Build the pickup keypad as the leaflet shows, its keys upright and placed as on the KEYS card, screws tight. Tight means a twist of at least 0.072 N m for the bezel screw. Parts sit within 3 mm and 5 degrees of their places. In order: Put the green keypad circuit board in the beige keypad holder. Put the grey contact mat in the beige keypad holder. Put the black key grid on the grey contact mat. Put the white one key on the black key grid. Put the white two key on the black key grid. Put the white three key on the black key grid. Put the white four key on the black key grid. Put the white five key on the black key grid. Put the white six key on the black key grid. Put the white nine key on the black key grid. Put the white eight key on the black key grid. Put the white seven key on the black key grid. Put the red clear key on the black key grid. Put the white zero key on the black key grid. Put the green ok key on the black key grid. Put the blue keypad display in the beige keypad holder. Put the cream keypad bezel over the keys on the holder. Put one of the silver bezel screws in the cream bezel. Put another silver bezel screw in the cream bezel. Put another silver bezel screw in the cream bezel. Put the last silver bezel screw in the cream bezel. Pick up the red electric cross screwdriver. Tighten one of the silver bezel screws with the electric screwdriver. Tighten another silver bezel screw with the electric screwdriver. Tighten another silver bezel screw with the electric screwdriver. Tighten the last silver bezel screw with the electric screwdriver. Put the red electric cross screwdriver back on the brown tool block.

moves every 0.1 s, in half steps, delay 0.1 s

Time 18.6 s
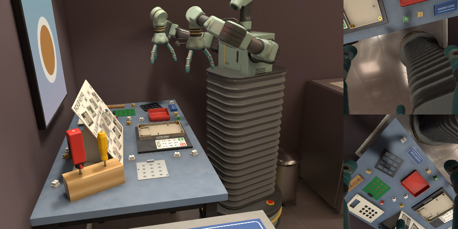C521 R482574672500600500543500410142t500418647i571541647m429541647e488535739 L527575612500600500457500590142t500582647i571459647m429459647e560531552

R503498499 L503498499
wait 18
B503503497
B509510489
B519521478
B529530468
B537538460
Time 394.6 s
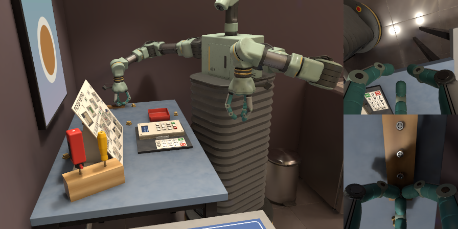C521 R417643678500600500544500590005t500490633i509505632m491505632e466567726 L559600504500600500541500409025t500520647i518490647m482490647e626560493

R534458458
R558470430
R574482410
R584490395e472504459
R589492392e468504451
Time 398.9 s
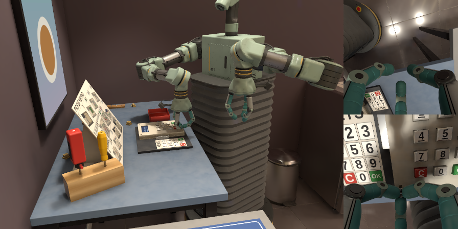C521 R506635562500600500544500590005t500490632i509506632m491506632e465577619 L560600504500600500541500409025t500520647i518490647m482490647e626560493

R501506503
R501506503
R501506503
R499506502
R499506502
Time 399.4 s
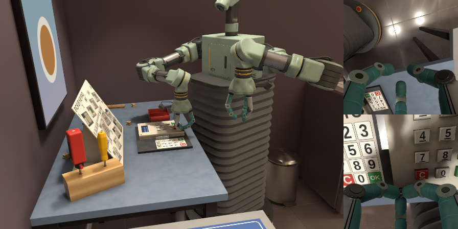C521 R506637562500600500544500590005t500490632i509506632m491506632e465578619 L560600504500600500541500409025t500520647i518490647m482490647e626560493

hold
R502502501
R503500502
R504498505
R503498507
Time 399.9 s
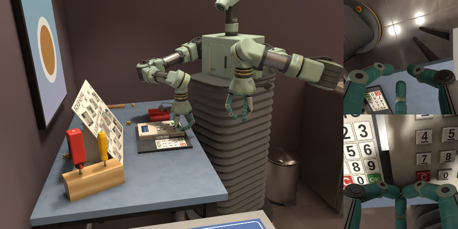C521 R506638561500600500544500590005t500490632i509506632m491506632e465579619 L560600504500600500541500409025t500520647i518490647m482490647e626560493

R500498507
hold
R499498502
hold
Rt500501500m502498498
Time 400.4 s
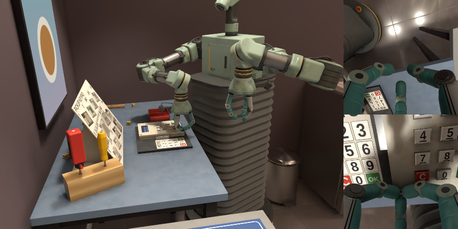C521 R506638562500600500544500590005t500490632i509506632m491506632e465579619 L560600504500600500541500409025t500520647i518490647m482490647e626560493

hold
hold
Ri499499499m501499499
Rt500500499i499500500m500501500
Rt500499499i501501500m499501500
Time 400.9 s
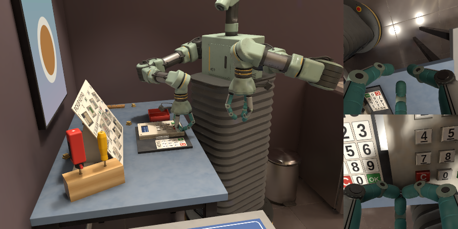C521 R506638562500600500544500590006t500489632i509506632m490505632e465579619 L560600504500600500541500409025t500520647i518490647m482490647e626560493

Rt500497499i503502500m498502500
Rt500496500i504502500m497502500
Rt500495500i505503500m495503500
Rt500496501
hold
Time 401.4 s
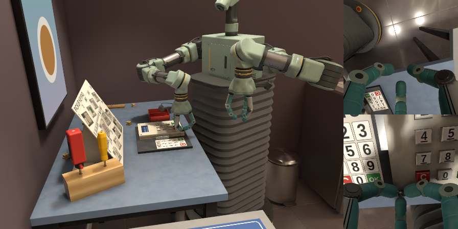C521 R506638562500600500544500590014t500485632i513508632m487507632e465579619 L560600504500600500541500409025t500520647i518490647m482490647e626560493

Rm499501501
Rt500499500
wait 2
R501494503
R501492503
R501486503
R502480504
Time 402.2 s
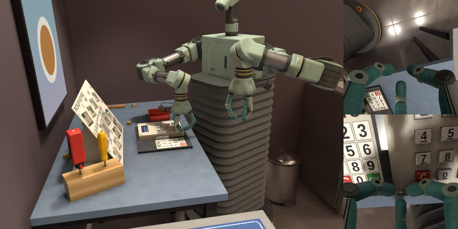C521 R506638562500600500544500590020t500482632i515509632m484509633e465578619 L560600504500600500541500409025t500520647i518490647m482490647e626560493

R501478503
R501480503
R501486503
hold
hold
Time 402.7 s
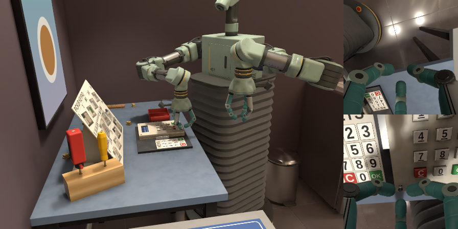C521 R506634562500600500544500590020t500482632i515509632m484509633e465576619 L560600504500600500541500409025t500520647i518490647m482490647e626560493

hold
R493492510i500499500m501499500
R484488523t500501500i499499500
R462488549e469500549
R439492575
R420498595
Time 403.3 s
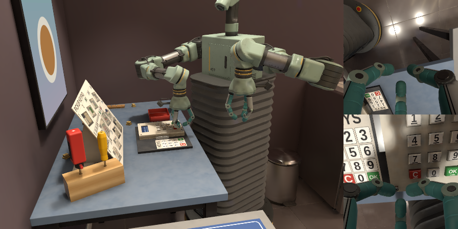C521 R504633565500600500544500590018t500483632i515508632m485509633e463575622 L560600503500600500541500409025t500520647i518490647m482490647e626560493

R409502607
R408502612
R408502612
R410500610
R407502611
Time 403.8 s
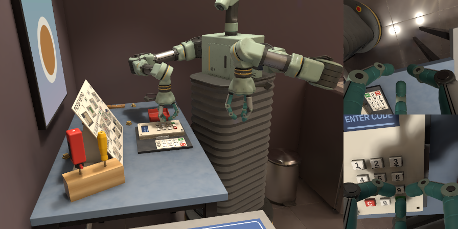C521 R486633586500600499544501590018t500483632i515508632m485508633e451574647 L560600504500600500541500409025t500520647i518490647m482490647e626560493

R407500611
R408502612
R408500612
R407502611
R407502611
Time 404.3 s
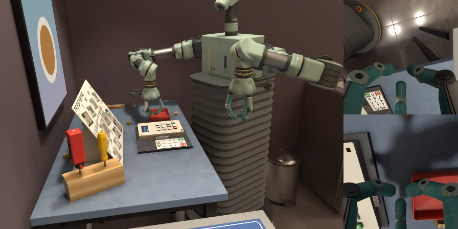C521 R465634611500600500544500590018t500483632i515508632m485508633e449570682 L560600504500600500541500409025t500520647i518490647m482490647e627560493

R407502611
R408502612
R408500612
R407502611
R407500611
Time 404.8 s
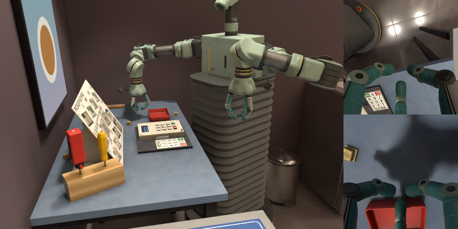C521 R448635632500600500544500590018t500483632i515508632m485508633e453568702 L560600504500600500541500409025t500520647i518490647m482490647e627560493

R407502611
R408500609
R410502610
R410500610
R410502610
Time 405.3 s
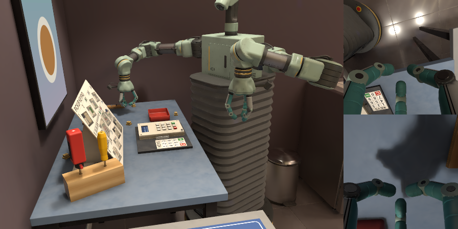C521 R428636655500600500544500590018t500483632i515508632m485508633e460565717 L560600504500600500541500409025t500520647i518490647m482490647e627560493

R412500607
R425500591502500501500
R441500571
R465498544
hold
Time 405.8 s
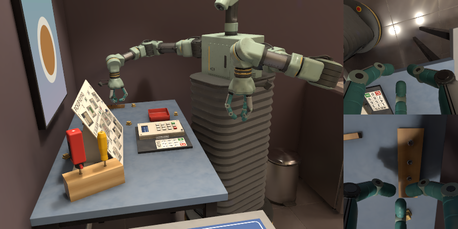C521 R411636675501600500544500590018t500483632i515508632m485508633e463564722 L559599504500600500541500409025t500520647i518490647m482490647e627560493

hold
hold
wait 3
R501498498
R502498497
hold
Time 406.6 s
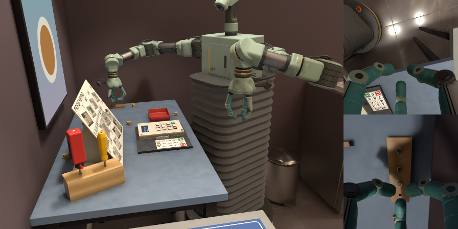C521 R409636678500600500544500590018t500483632i515508632m485508633e463564722 L559599504500600500541500409025t500520647i518490647m482490647e626560493

hold
R503496499
hold
hold
R503514502
R503530502
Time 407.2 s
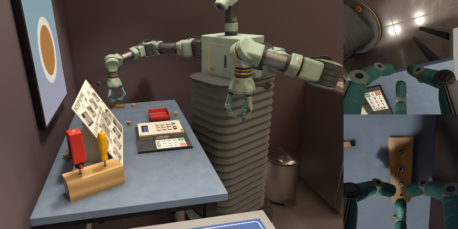C521 R409636678500600500544500590018t500483632i515508632m485508633e463564721 L559599504500600500541500409025t500520647i518490647m482490647e626560493

R503542502
R502538501
R503524499
R503512499
hold
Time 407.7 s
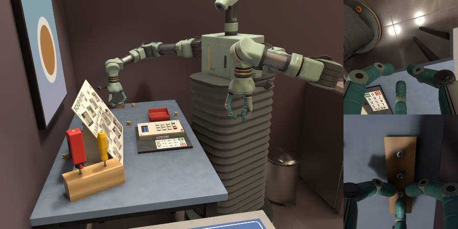C521 R409644678500600500544500590018t500483632i515508632m485508633e463567721 L559600504500600500541500409025t500520647i518490647m482490647e626560493

hold
hold
Rt500504500i497498500m504498500
Ri496498500
R501496503t500504500i496498500m505497500
Rt500504500i496498500m505497500
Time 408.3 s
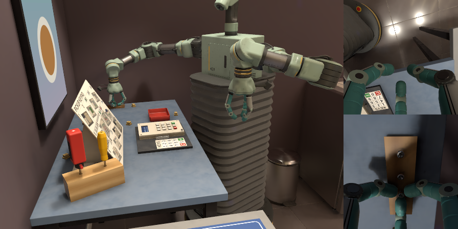C521 R409644678500600500544500590010t500487632i511507633m489506633e463567721 L559599504500600500541500409025t500520647i518490647m482490647e626560493

Rt500504500i496498500m505497500
Rt500504500i496497500m505497499
Rt500500499i498499498m502499498
Rt500501498i497498497m503498496
hold
